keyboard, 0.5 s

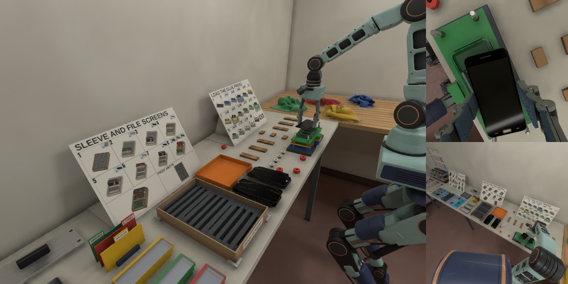R 455 423 1061, -1 100 1, -70 -2 71, 61. Base. Camera 1360, -2 44 90, 100 5 0

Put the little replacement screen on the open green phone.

> f15 s18 q8 x4
